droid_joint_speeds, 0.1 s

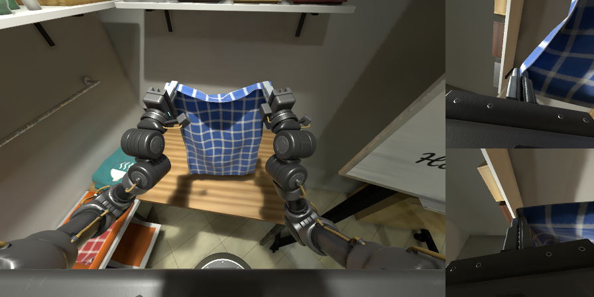R joints 27 3 -30 136 31 -54 -106, 570 -133 589, 95 20 24, 24 0 -97, 2. L joints 37 20 -47 137 49 -55 81, 572 149 589, 95 -21 23, 24 0 -97, 2. Torso joints 914. Base. Head 0 49. Camera 124 0 808, 66 0 -75, 0 -100 0

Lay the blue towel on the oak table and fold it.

[0.01, 0.03, 0.00, -0.02, -0.01, 0.01, 0.05, 1.00, 0.01, 0.00, -0.01, -0.02, -0.01, 0.01, 0.02, 1.00, 0.000, -0.062, 0.000, 0.02, 0.00, 0.00]
